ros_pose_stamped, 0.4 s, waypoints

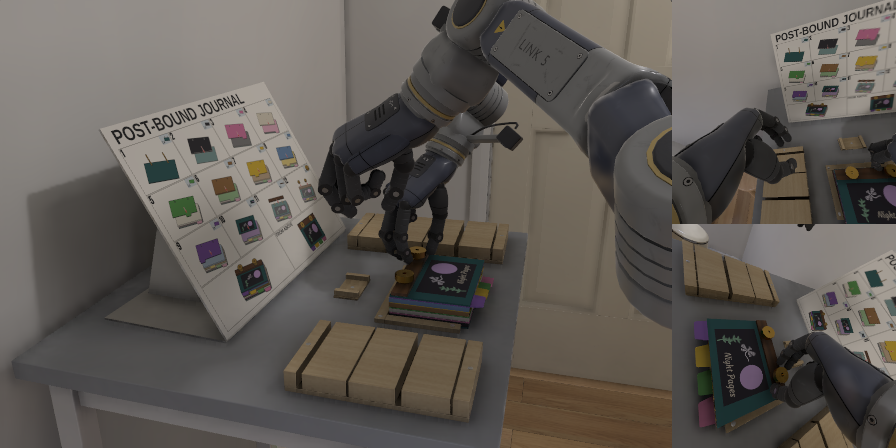R 444 -43 56, -1 -1 -100, 69 73 -1, 30, tips 16 24 125, 24 69 125, 5 70 126, -10 42 59, -22 41 54. L 462 157 192, 9 -33 -94, -96 -30 1, 26, tips 15 -26 124, 24 -67 125, 6 -68 125, -10 -40 66, -21 -39 59. Base. Camera 281 813 414, 30 -89 -34, -95 -31 -3
right_pose: {position: {x: 0.4445, y: -0.0430, z: 0.0559}, orientation: {x: -0.371, y: -0.929, z: 0.004, w: 0.001}}
right_gripper: {position: 0.0302}
right_thumb: {thumb_x: 0.0157, thumb_y: 0.0240, thumb_z: 0.1246}
right_index: {index_x: 0.0237, index_y: 0.0689, index_z: 0.1253}
right_middle: {middle_x: 0.0054, middle_y: 0.0697, middle_z: 0.1259}
right_ring: {ring_x: -0.0098, ring_y: 0.0416, ring_z: 0.0588}
right_little: {little_x: -0.0220, little_y: 0.0413, little_z: 0.0538}
left_pose: {position: {x: 0.4615, y: 0.1569, z: 0.1918}, orientation: {x: 0.793, y: -0.584, z: 0.137, w: 0.107}}
left_gripper: {position: 0.0265}
left_thumb: {thumb_x: 0.0151, thumb_y: -0.0260, thumb_z: 0.1241}
left_index: {index_x: 0.0236, index_y: -0.0673, index_z: 0.1254}
left_middle: {middle_x: 0.0063, middle_y: -0.0676, middle_z: 0.1251}
left_ring: {ring_x: -0.0099, ring_y: -0.0402, ring_z: 0.0659}
left_little: {little_x: -0.0214, little_y: -0.0390, little_z: 0.0594}
base: {forward: 0.0000, left: 0.0000, turn_left: 0.000}

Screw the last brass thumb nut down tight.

right_pose: {position: {x: 0.4443, y: -0.0425, z: 0.0573}, orientation: {x: 0.085, y: -0.996, z: -0.002, w: 0.001}}
right_gripper: {position: 0.0304}
right_thumb: {thumb_x: 0.0155, thumb_y: 0.0242, thumb_z: 0.1246}
right_index: {index_x: 0.0237, index_y: 0.0695, index_z: 0.1253}
right_middle: {middle_x: 0.0067, middle_y: 0.0698, middle_z: 0.1249}
right_ring: {ring_x: -0.0098, ring_y: 0.0406, ring_z: 0.0658}
right_little: {little_x: -0.0208, little_y: 0.0389, little_z: 0.0590}
left_pose: {position: {x: 0.4616, y: 0.1577, z: 0.1917}, orientation: {x: 0.793, y: -0.584, z: 0.137, w: 0.107}}
left_gripper: {position: 0.0264}
left_thumb: {thumb_x: 0.0153, thumb_y: -0.0264, thumb_z: 0.1242}
left_index: {index_x: 0.0236, index_y: -0.0676, index_z: 0.1254}
left_ring: {ring_x: -0.0099, ring_y: -0.0403, ring_z: 0.0657}
left_little: {little_x: -0.0209, little_y: -0.0389, little_z: 0.0586}
base: {forward: 0.0001, left: 0.0000, turn_left: 0.000}
